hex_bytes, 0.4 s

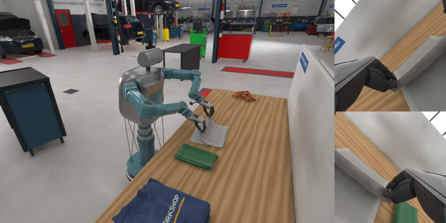R 223 726 1120, 22 97 -11, 88 -24 -40, 0, tips 20 41 123, 21 58 126, 4 52 124. L 325 725 1340, 22 97 -10, -88 24 41, 0, tips 15 -38 125, 22 -52 126, 4 -50 125. Base. Camera 1623, -1 45 89, 100 3 0

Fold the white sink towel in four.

80167F95362584977AFFF8008008008008008008008008007FFA0E9349E07E177BFFF800800800800800800800800800800800800
